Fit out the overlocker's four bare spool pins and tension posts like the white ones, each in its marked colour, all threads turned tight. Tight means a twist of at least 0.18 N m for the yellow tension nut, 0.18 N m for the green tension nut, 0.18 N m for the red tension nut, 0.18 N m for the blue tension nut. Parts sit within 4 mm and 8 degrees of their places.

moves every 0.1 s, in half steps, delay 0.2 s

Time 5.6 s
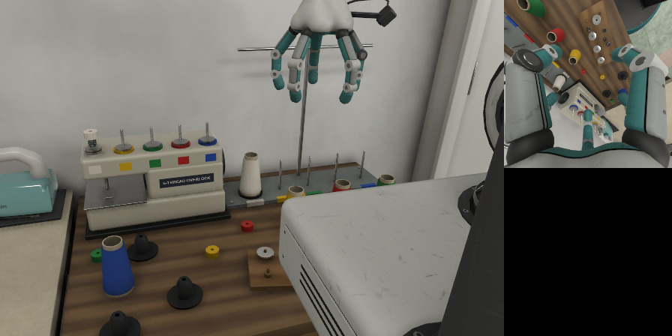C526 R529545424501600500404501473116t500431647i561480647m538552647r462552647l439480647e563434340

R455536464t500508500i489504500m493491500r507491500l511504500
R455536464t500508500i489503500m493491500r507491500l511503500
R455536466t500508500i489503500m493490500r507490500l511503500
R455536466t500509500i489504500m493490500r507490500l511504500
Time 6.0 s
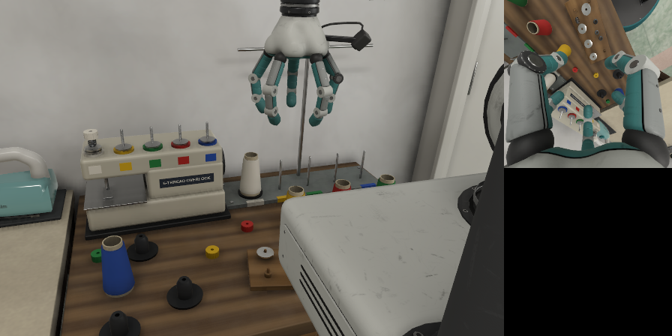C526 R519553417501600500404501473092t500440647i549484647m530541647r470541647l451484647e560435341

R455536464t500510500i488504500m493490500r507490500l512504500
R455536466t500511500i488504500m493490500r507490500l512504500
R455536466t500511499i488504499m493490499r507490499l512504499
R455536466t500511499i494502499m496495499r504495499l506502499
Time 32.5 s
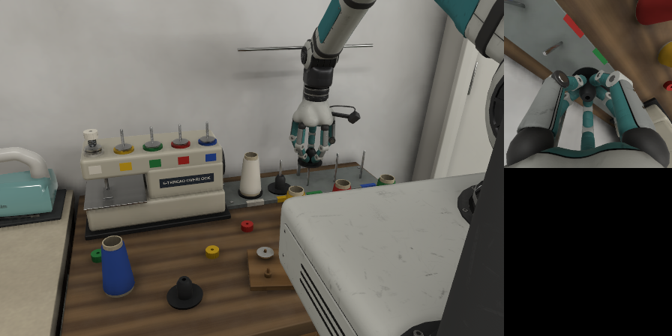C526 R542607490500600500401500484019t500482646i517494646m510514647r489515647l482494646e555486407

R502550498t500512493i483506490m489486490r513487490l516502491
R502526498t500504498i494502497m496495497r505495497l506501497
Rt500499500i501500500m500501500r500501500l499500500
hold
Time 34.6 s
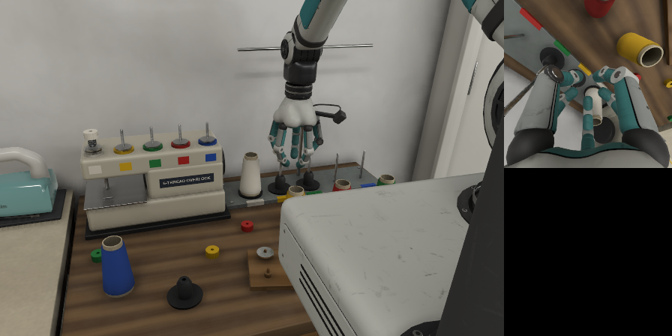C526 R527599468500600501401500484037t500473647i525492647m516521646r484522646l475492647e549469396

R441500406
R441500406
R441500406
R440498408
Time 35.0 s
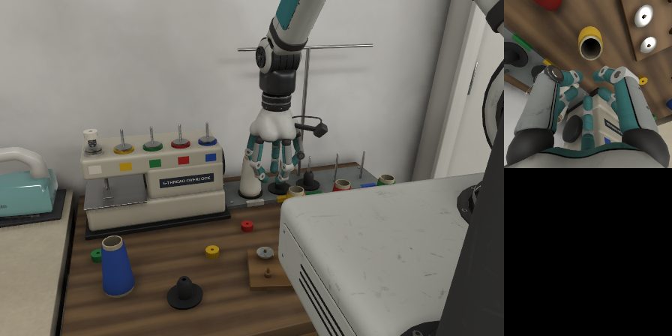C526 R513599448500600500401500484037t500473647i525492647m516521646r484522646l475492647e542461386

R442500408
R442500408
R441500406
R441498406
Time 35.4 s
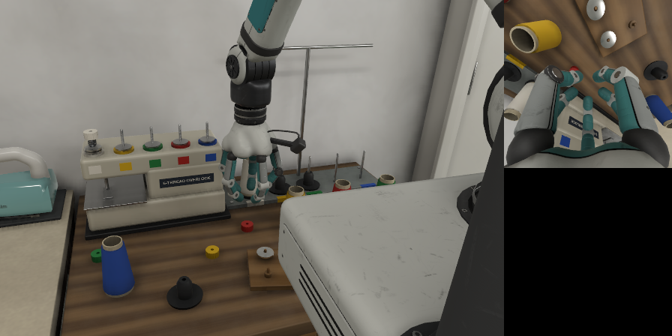C526 R500599428500600500401500484037t500473647i525492647m516521646r484522646l475492647e536456377

R440500408
R440504408
R442510408
R444516408
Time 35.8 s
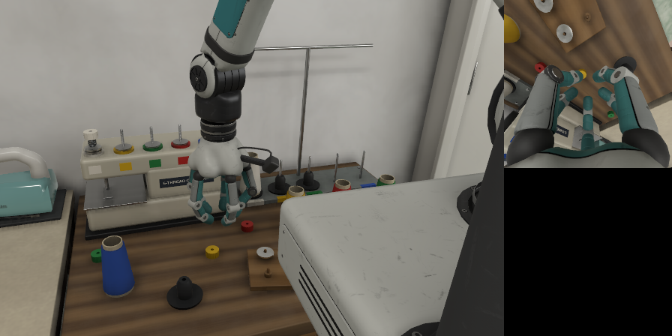C526 R487600409500600501401500484037t500473647i525492647m516521646r484522646l475492647e529453368

R453524423
R467534447
R483528472
R495514489
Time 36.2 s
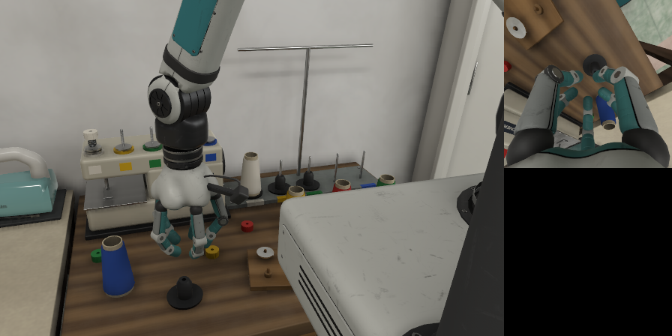C526 R476604391500600501401501484037t500473647i525492647m516521646r484522646l475492647e521454361

hold
hold
R504518498
R504540498
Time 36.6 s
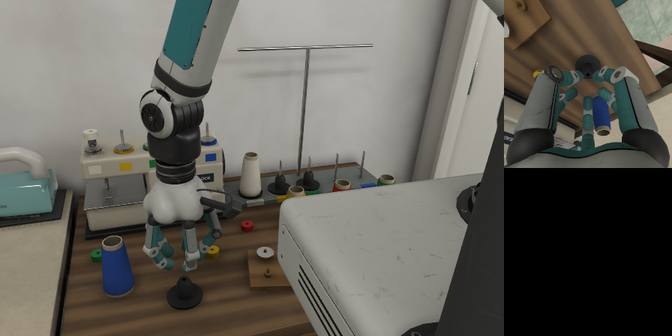C526 R474607389500600500401500484037t500473647i525492647m516521646r484522646l475492647e518457360

R502556500
R502558500
R502552498
R502542498t500502500i498501500r501499500l502500500
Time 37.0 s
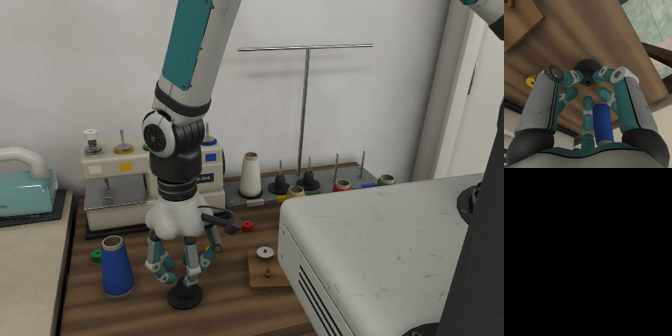C526 R474617389500600500401500484037t500473647i525492647m516521646r484522646l475492647e514462363

R502526498t500505500i495502500m497497500r502497500l505501500
Rt500505500
Rt500505500i495502500m497497500r503497500l505502500
R502498498t500505500i495502500m498496500r503497500l505502500
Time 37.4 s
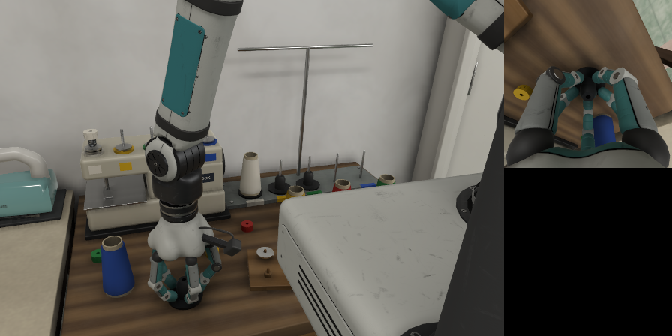C526 R474625389500600500401500484033t500477647i522493647m514520646r485520646l478492647e509468366

Rt500505500i495501500m498496500r503497500l505502500
Rt500505500i494501500m498496500r502496500l505502500
R502494500t500503498i495501497m497497498r502496498l505502497
R504476500t500509495i487504492m492490493r507489493l513504492
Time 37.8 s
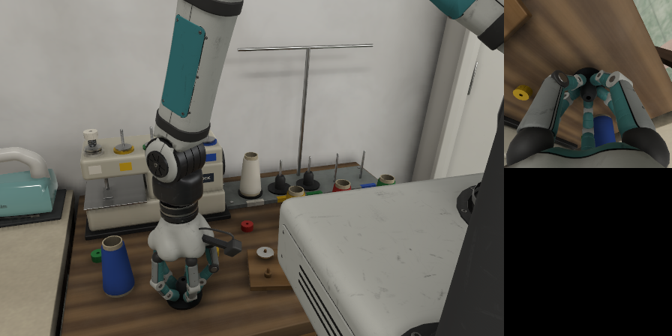C526 R474625389500600500401500484025t500481647i518494647m512517647r488518647l482494647e509468366

R508452505t500514491i479507486m488483487r512483487l521506486
R518426518t500515491i478507486m487482487r513482487l522507486
R531412535
R545420552i480508486m488483488
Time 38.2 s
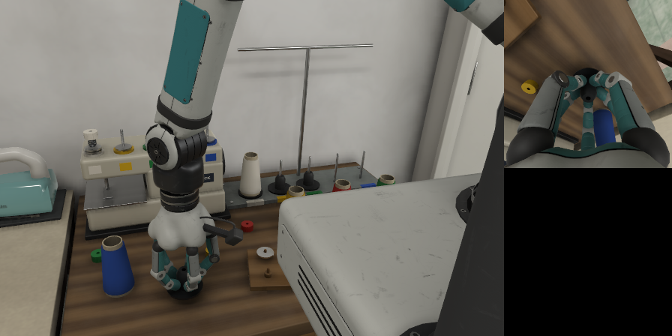C526 R475618390500600500401500484021t500483646i516494646m511515646r489516646l483495646e512465365

R558436568r511482488
R567454579i480508487
R569466583
R570478585
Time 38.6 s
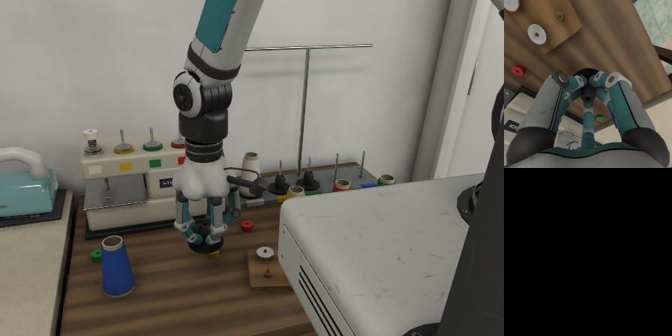C526 R485603402500600500401500484021t500483646i516495646m511516646r489516646l483495646e525454365

R572482585
R572484585
R572484585
R572484585
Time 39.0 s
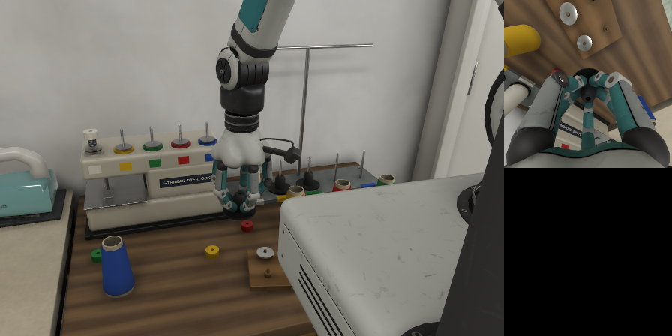C526 R500598421499600500401499484021t500483646i516495646m511516646r489516646l483495646e534453371

R572484585
R572484585
R572484585
R572484585
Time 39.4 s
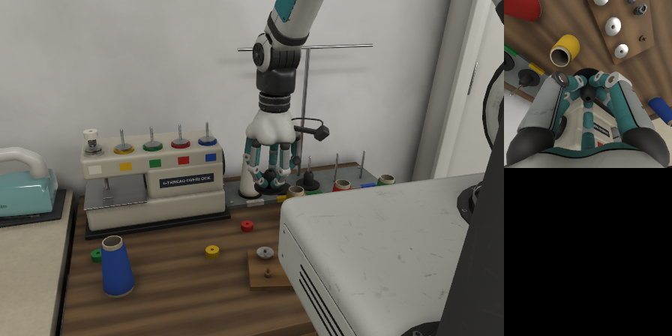C526 R515595439500600499401500484021t500483646i516495646m511516646r489516646l483495646e542454379

R572484585i481509487m489483488l522506486
R572482587
R572482585
R572484585
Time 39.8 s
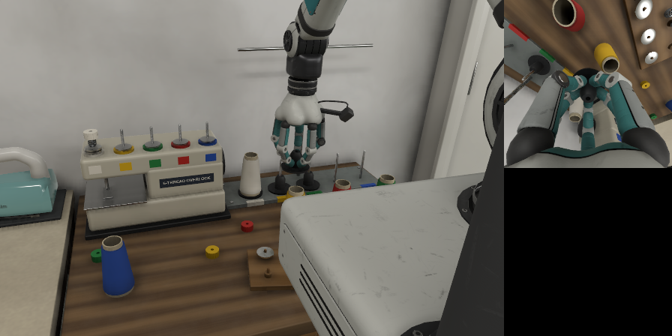C526 R530592458500600499401500484021t500483646i516495646m511516646r489516646l483495646e550458386

R572486585
R572490585
R570496585
R569510583
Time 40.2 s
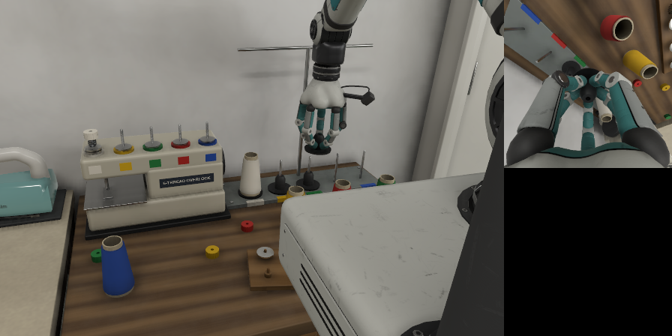C526 R545589477500600500401500484021t500483646i516495646m510516646r489516646l483495646e557465394

R563526576r511481488
R545540552
R525544528
R509528509
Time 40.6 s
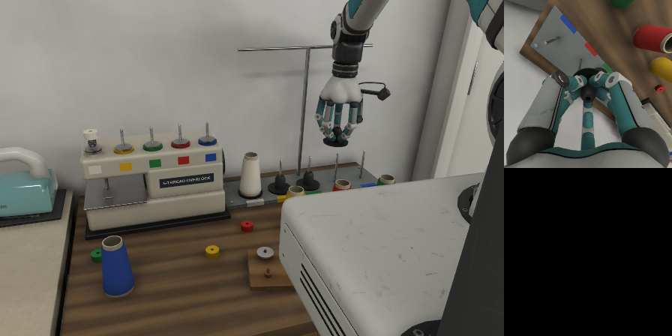C526 R560594495500600499401500484021t500483646i516495646m510516645r488516646l483494646e564482406

R502510500
hold
hold
hold
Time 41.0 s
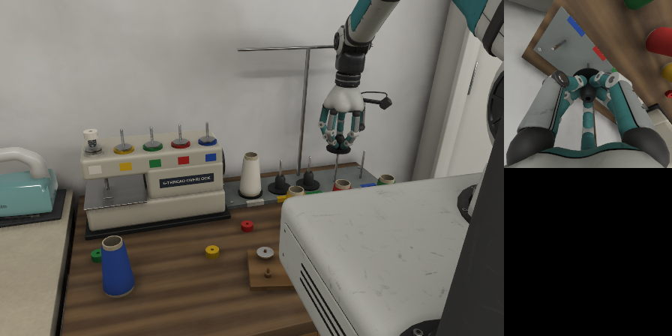C526 R561598496500600500401500484021t500483646i516495646m510516645r488516646l483494646e565485407

hold
Ri481509488m490482488r511481487
R498496498
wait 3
R504506496
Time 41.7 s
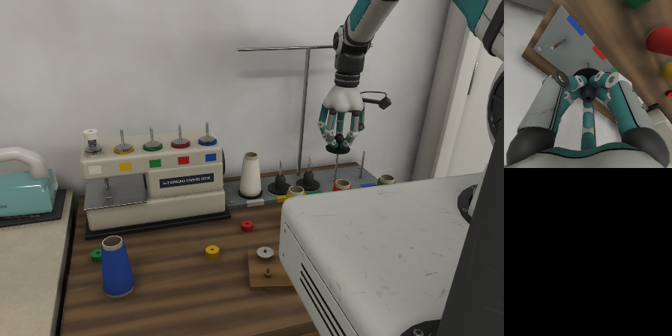C526 R560598496500600500401500484021t500483646i516495646m511516646r488516646l483494646e564485407

R504512496
R504512496
R502508498
R500506498
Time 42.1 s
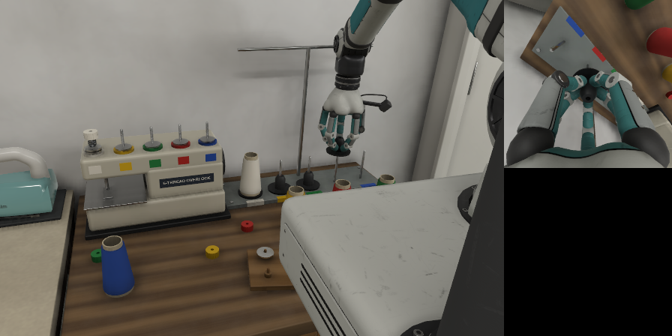C526 R561600496500600500401500484021t500483646i516495646m511516646r488516646l483494646e565485408

R500506498
hold
hold
hold
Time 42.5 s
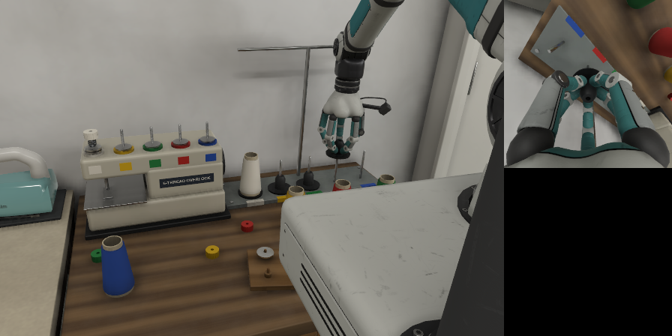C526 R561602496500600500401500484021t500483646i516495646m511516646r488516646l483494646e565486408

R500524498
R500552498t499514492m491482489r512481487l522508486
R500570498
R502570498
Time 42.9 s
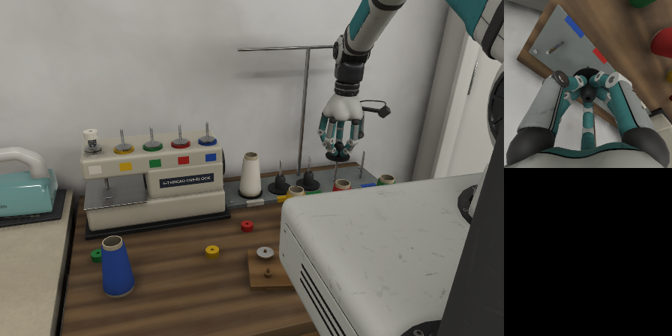C526 R561607496500600500401500484021t500483646i516495646m511516646r488516646l483494646e565490410

R502562498
R500550498t499511494i485507491m492486492r509485491l517505490
R500526498t500504498i495502497m497495497r503495497l506502497
Rt500499500i501500500m500501500r499500500l499500500
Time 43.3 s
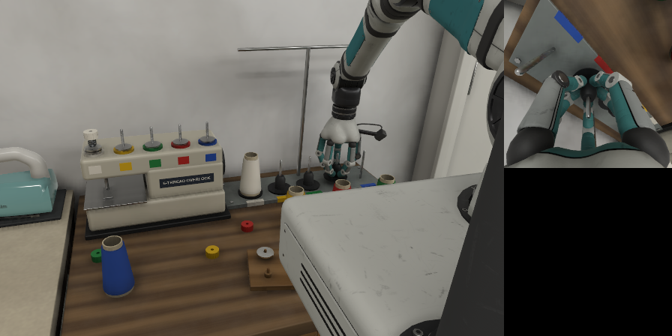C526 R561621496500600500401500484021t500483646i516495646m511516646r489516646l483495646e564499413

Rr499500500
Rt500499500m500500499r499500500
Ri500500499m501500500r500500499l500500499
Rt500497499i503499499m502502499r499502499l498499499
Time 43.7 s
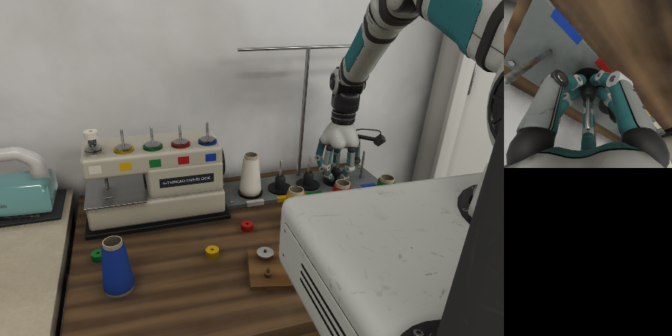C526 R561622496500600500401500484025t500481646i518494647m512517646r487518646l482494647e564500413

Rt500493500i507498500m504505500r496505500l493498500
Ri507498500r496505500l493498500
Rm502503501r497503501l495498501
R500492498m500500501r499500501
R500464498i500500501r501499500
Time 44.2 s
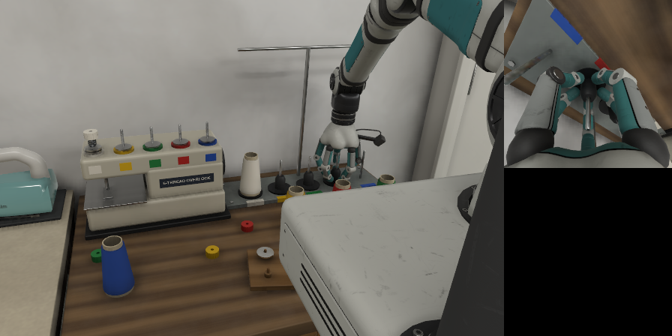C526 R561622496500600500401500484035t500475646i523493646m515521646r485521646l477493646e564500413

R500432498m500499500r501498500
R502404500r501499500
R505396492
R515406465
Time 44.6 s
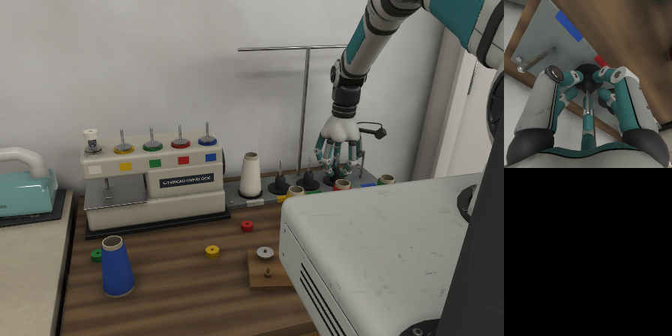C526 R561615496500600500401500484037t500474646i525492647m515521647r484522646l475492647e564495411

R528430432
R541458409
R546482400
R548498396
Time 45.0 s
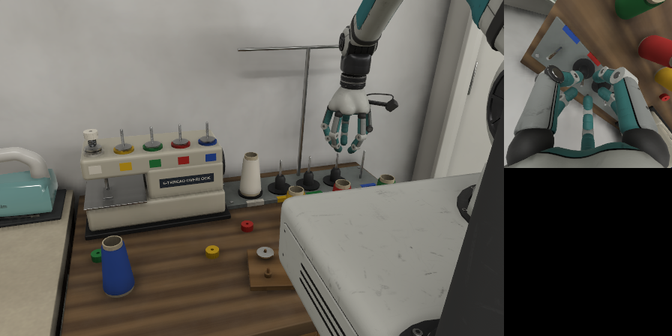C526 R564596489500600500401500484036t500474646i524492647m515521646r485521647l475492647e566477403

R548506396
R546508396
R546508396
R548508396
